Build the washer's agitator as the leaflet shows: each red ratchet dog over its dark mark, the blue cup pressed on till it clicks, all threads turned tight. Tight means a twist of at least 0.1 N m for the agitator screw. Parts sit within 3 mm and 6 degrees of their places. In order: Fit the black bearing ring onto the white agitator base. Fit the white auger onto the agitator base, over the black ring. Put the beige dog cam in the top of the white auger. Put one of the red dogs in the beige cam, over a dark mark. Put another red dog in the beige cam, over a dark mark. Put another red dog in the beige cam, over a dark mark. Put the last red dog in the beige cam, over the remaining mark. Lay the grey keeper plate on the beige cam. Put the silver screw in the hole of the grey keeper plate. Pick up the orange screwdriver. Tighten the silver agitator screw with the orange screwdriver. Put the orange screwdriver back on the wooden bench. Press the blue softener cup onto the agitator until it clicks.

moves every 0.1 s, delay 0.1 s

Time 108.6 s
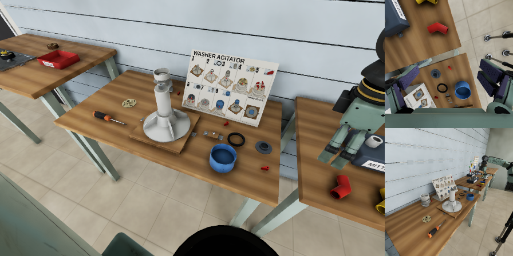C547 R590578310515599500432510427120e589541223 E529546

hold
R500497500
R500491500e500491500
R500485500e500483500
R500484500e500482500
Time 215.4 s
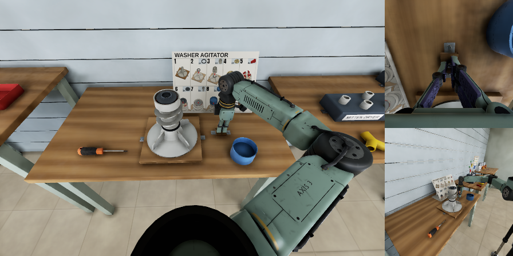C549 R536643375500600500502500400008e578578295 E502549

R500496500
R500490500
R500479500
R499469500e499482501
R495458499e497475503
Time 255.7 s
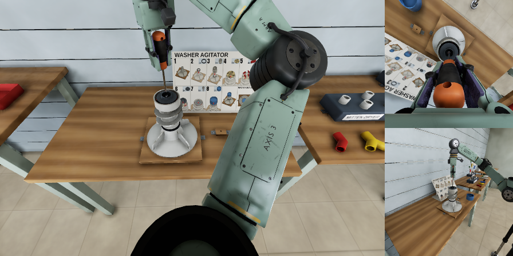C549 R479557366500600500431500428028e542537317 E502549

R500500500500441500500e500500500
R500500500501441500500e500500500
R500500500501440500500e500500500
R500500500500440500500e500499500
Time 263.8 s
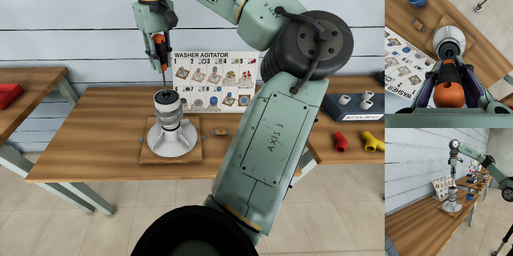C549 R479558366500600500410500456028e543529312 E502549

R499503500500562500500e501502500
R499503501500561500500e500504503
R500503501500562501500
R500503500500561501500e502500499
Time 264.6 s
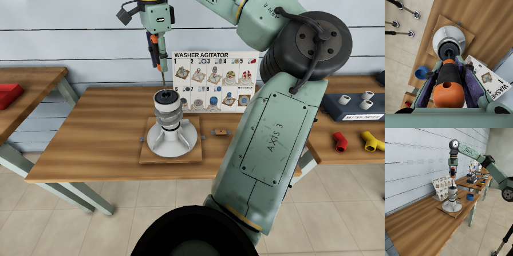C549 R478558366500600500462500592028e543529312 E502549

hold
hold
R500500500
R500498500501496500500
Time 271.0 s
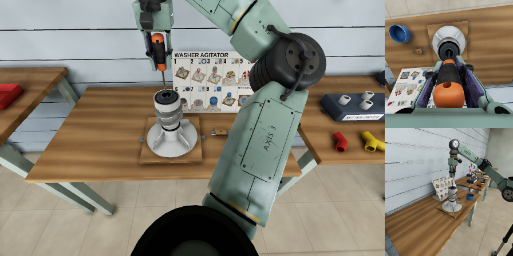C549 R479558366500600500400500498028e543538318 E502549

R500500501500440500500e500500499
R500500501500441500500e500500499
R500500501500440500500e500500500
R500499500500441500500e501500500
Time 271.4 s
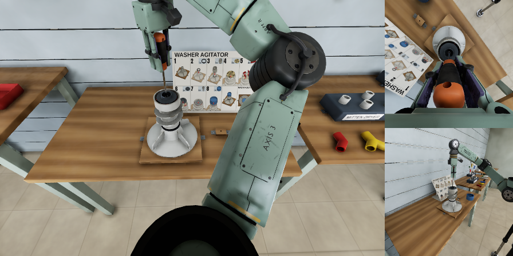C549 R479558366500600500447500415028e542538318 E502549

R500500500500440500500e500500500
R500500500500439500500e500500499
R500500500500440500500e500500500
R500499500500439500500e500499500
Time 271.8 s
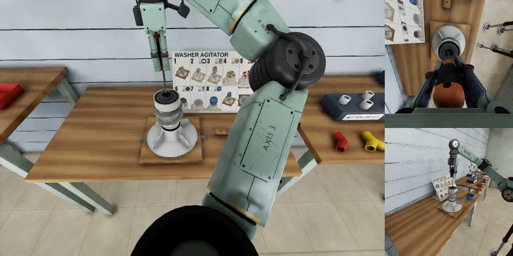C549 R479558366500600500532500405028e542538318 E502549

R500500500500439500500e500499500
R499500500500440500500e500500500
R499500500500441500500e500500500
R500500500500440500500e500500500
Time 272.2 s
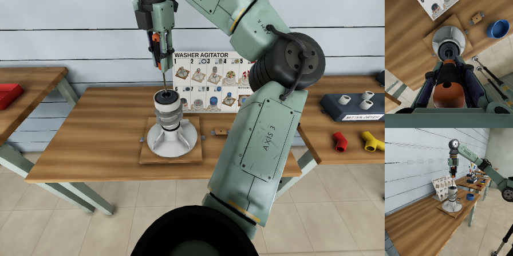C549 R478558366500600500593500464028e542538318 E502549

R500500500500439500500e500500499
R500500500500444500500e500500500
R500502500500465500500
R500505500500490500500
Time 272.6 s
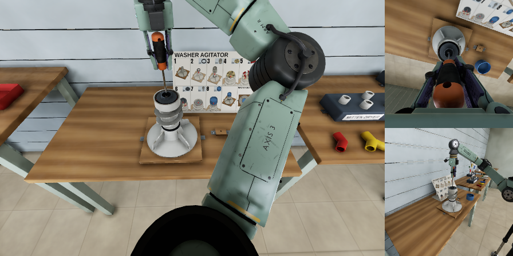C549 R478558366500600500593500537028e542538318 E502549

R500505500500522500500e503495495
R500503501500547500500e503486490
R501503501500559500500
R500503501500561499500e501483488
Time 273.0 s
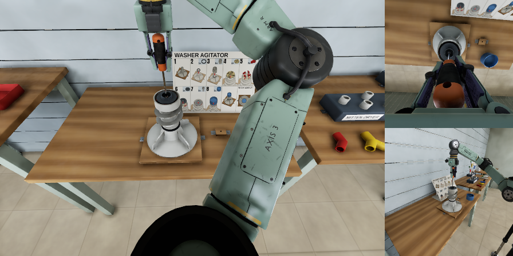C549 R478558367499600500599501485028e543534316 E502549

R500503500500561499500e500481487
R500503500500561500500e500491494
R501503500499561500500
R501503501499560500500e500501500
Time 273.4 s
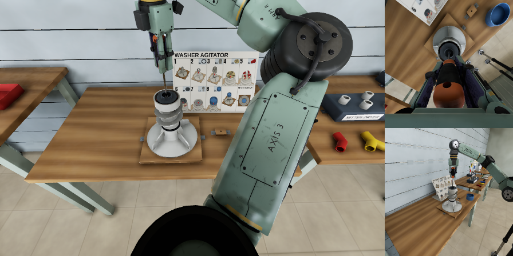C549 R478558367500600500551500414028e543529312 E502549

R500503500500561500500e501503501
R500503500500563500500e501501501
R500504500499561500500e501502501
R500504500499561500500e501500499
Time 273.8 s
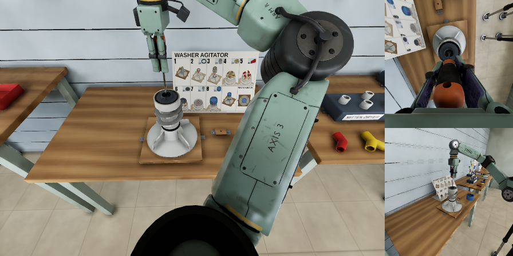C549 R479558367500600500466500406028e543529312 E502549

R500504500500561500500e501502501
R500504500500561500500e502502500
R500504500500561500500e501502500
R500504500500561501500e502503501
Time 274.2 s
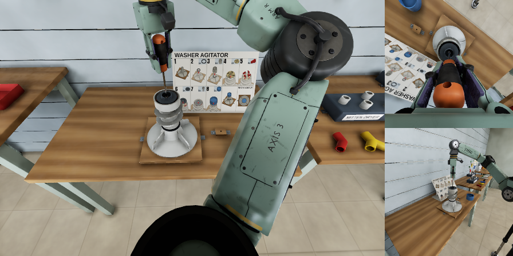C549 R479558366500600500406500466028e543529312 E502549

R499504500500561501500e501500500
R499504501500561500500e501502501
R499504501500562500500e501500500
R500504501500562501500e502502501
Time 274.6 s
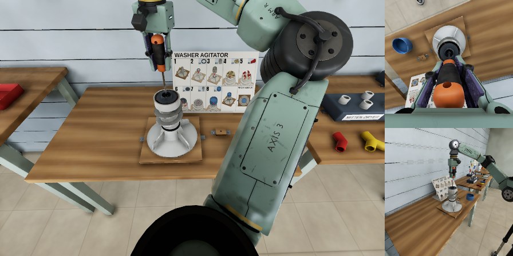C549 R478559366500600500414501550028e543529312 E502549

R500504501500563501500e502502500
R499504501500559500500e501503500
R499504501500538500500e501501500
R500504501501515500500
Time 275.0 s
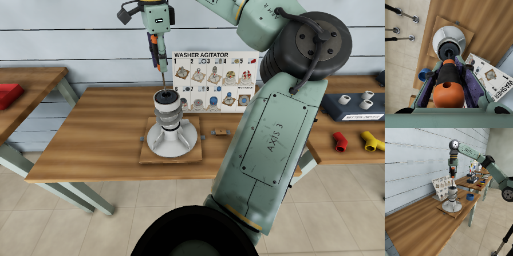C549 R478558366500600500468500595028e543529312 E502549

hold
R500504501500502500500
hold
R500503501
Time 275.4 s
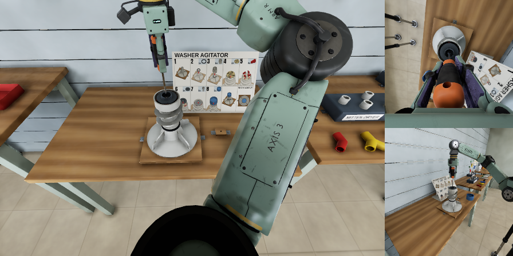C549 R478559366500600500473500596028e543529312 E502549

R500499501
R501493501500500500500
R506482501501496500500
R514473502501488499500
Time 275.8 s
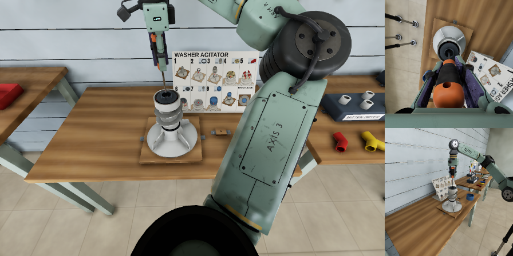C549 R479557366500600499472501596028e543529312 E502549

R530478505500471498500e505500497
R545490509499456498500e515503492
R551505509498448498500e523507489
R548517508498447497500e524513491
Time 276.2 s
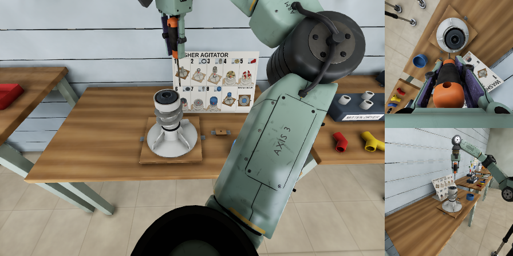C549 R493550369502600500431501572028e545529310 E502549

R543529508498447497500e526522494
R540538508498446498500e527529496
R537544507497446498500e526524492
R534545506497447498500e523519490
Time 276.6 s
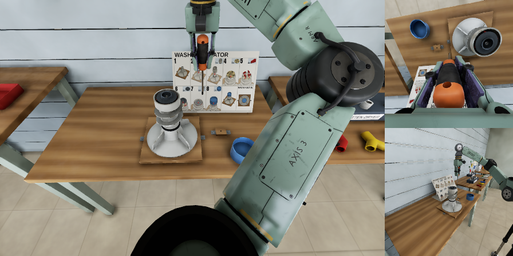C549 R511563372505600500400505502028e557537307 E502549

R531548505496447498500e521515488
R528550505496448498500e519521491
R524551504496448498500e516517491
R519552503495449498500e513518493
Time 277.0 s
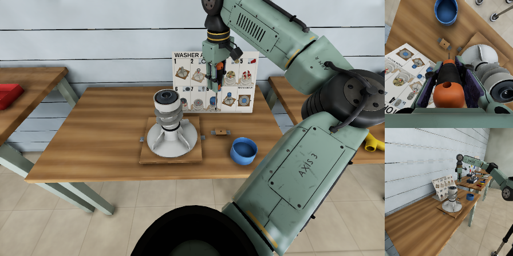C549 R526587375509600499434505425028e568548301 E502549

R515549502496456498500e511522497
R511547502496464499500e510526499
R508542502497474499500e507522500
R504534501498484499500e504518501
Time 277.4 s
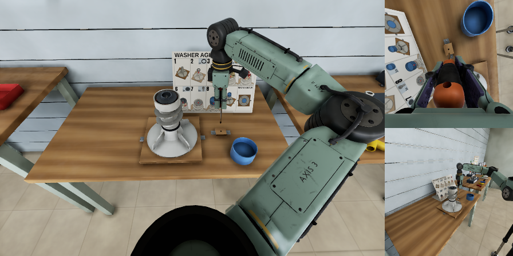C549 R531607375512599498482501402028e572558301 E502549

R502523500499492500500e503513500
R501513500500497500500e502506499
R500505500
R500501500
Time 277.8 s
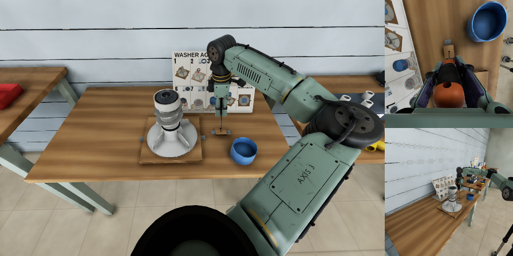C549 R531614376512599499490500400028e573561301 E502549

R500500500500500500500
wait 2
R501501500
R501502500
R502504500
R502506500
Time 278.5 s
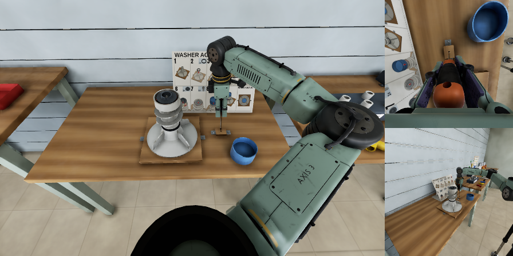C549 R532615376512599499490500400028e573561300 E502549

R501506500
R501505500
R500503500
R500502500
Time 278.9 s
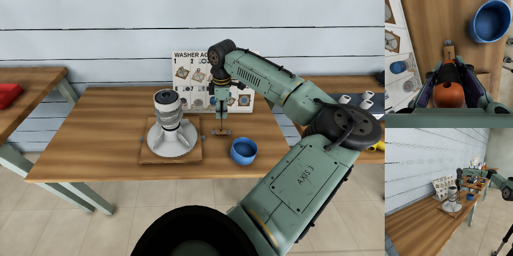C549 R532618376512599499490500401028e573563300 E502549

hold
hold
hold
R500501500
R500503500
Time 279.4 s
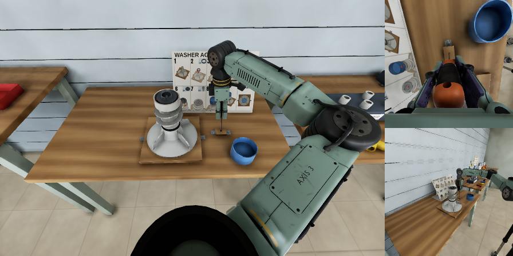C549 R532618376512599499490500400028e573563300 E502549

R500504500
R501504500500500500520
hold
hold
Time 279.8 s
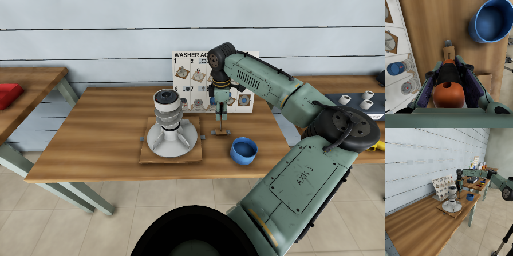C549 R532620376512599499490500400033e573564300 E502549

hold
hold
hold
hold
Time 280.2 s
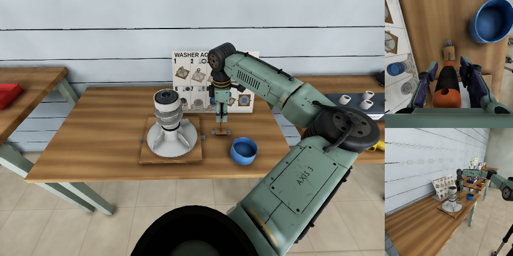C549 R532620376512599499490500400050e573564300 E502549

hold
R500499501500500505500
R500498501501500510500
R500496500501500517500
R500494500502500524500e515523481
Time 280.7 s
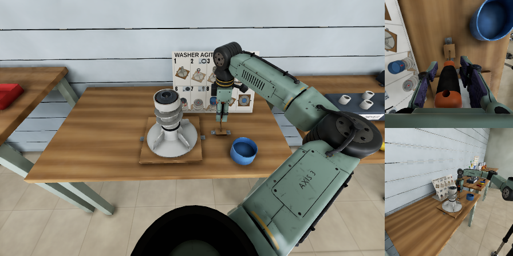C549 R532619376498600500490500400050e576568297 E502549

R500493500502500528500e516527480
R501492500502501530500e512533481
R500493501502501531500e509536482
R500493501503500530500
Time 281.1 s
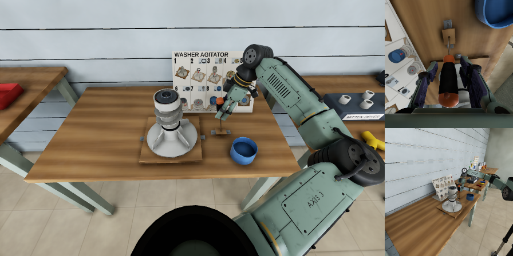C549 R532615376457590503490499401050e581581289 E502549

R500494500503500530500
R501495500502500530500
R501495501502500530500
R500496501502500526500e494530495
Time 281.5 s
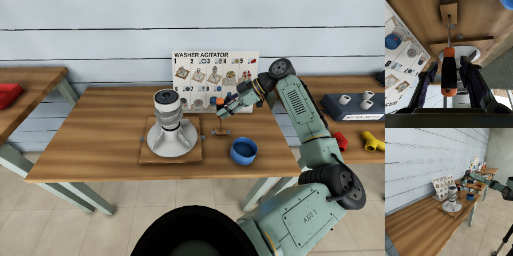C549 R533613376422563506490498400050e580598285 E502549

R500497500501500520500
R501498499500500513470
R500500500500500507500
R500500500
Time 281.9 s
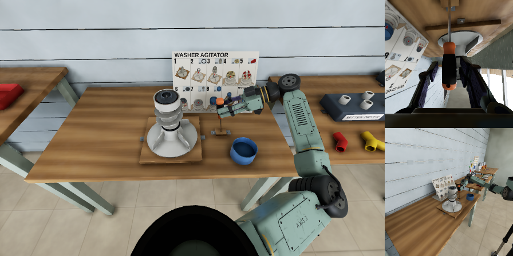C549 R533612376411545507491497400045e579604284 E502549

hold
R500500500
hold
hold
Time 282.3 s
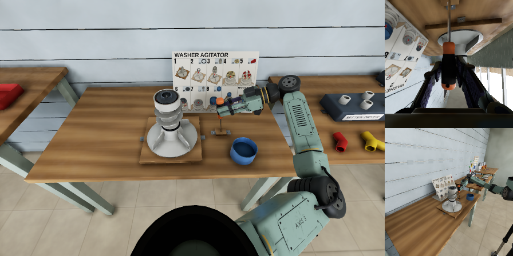C549 R533612376411544507491497400032e578605284 E502549

hold
hold
hold
R500495500
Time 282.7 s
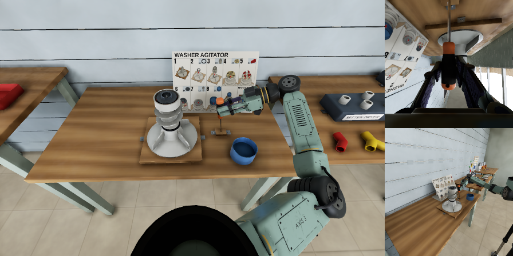C549 R533612376411544507491497400032e578605284 E502549

R498489499
R494479496500500499500
R489473491500500498500
R479476479500500495500e510491485
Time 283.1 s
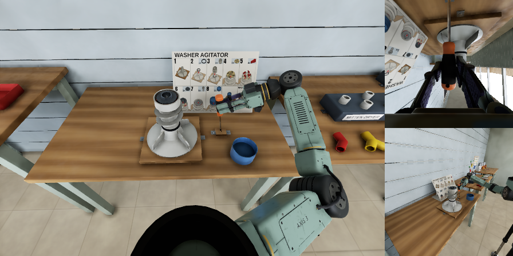C549 R530605375411546507490497401032e580603284 E502549

R469484466500499492500e512494476
R462490458500499491500e512495473
R461492456500499490500
R461494454500499490500
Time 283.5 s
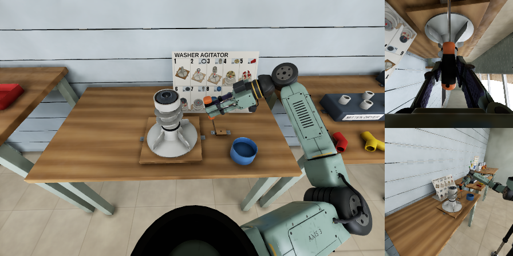C549 R516599359418557507490499400032e584600273 E502549

R460494453500499490500e508488483
R460494454499498490500e508482488
R459494453499498489500e507478493
R457494453500499489500e504474500
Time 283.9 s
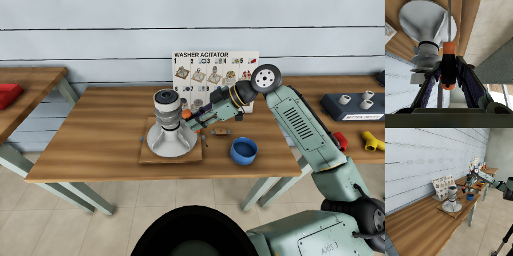C549 R498597339429570506492500400032e588593268 E502549

R457494454500499489500e503468506
R454495456499498488500e500459518
R451496458499498487500e493451532
R447497463499498486500e483440546
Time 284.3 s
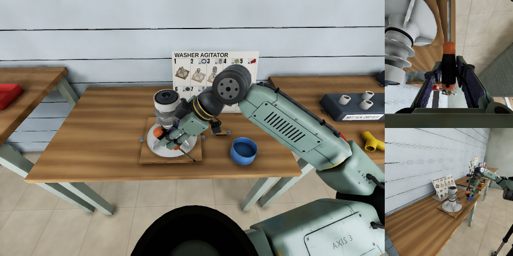C549 R479595320443582505493501400032e587576275 E502549

R442498468499498486500e466428558
R437500479499498485500e445422568
R436502492499498484500e426426568
R435504507499498484500e412437562
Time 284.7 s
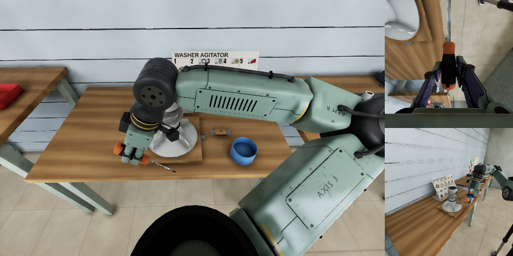C549 R453595311464593502496500400032e565544302 E502549

R438506522500498485500e409460553
R443508535500498487500e416497553
R448510543500499488500e423530552
R449514547500499488500e422548548
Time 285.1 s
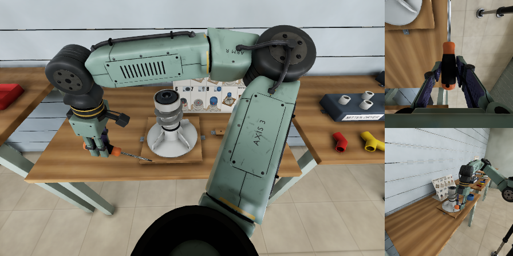C549 R432598321482598500499500400032e538536319 E502549

R451518545500499488500e423536531
R452522542500499487500
R453526538501498487500
R455535531500498487500e424513499
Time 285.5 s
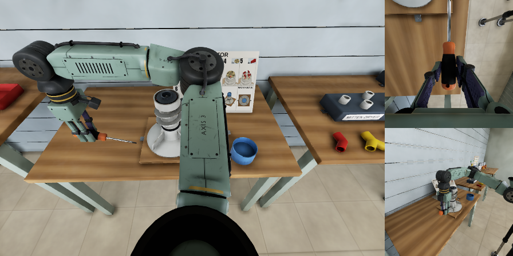C549 R409607341503600498501498400032e497551334 E502549

R460543522500499487500e430516493
R468547512501499489500e440522492
R474550504500498490500e450526490
R481547501500499493500
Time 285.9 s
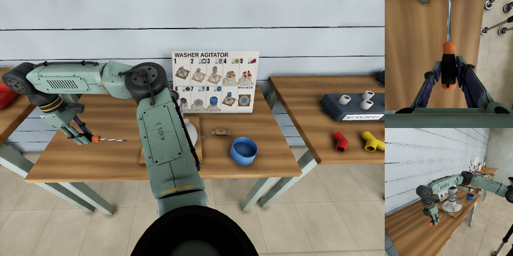C549 R395627347520598496502496400032e471560331 E502549

R486541500500499495500
R493528500
R497515500500500499500
R500507500
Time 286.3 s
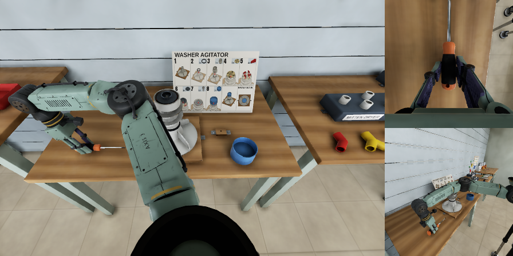C549 R391639347525597496502496400032e464568329 E502549

hold
hold
hold
R500502500
R500506500
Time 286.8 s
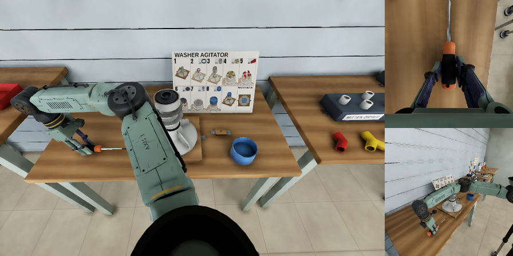C549 R392640347525597496502495400032e464569329 E502549

R500510500501500500500
R500510500
R500508500
R500505500500500500514
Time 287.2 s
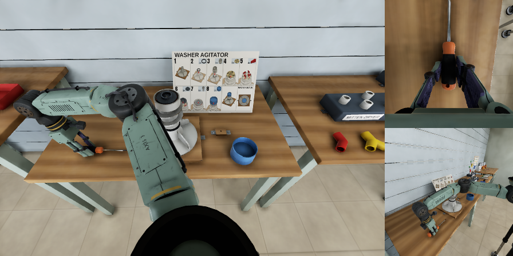C549 R392644347525597497502496400032e463571329 E502549

R500503500
hold
R500500500
hold
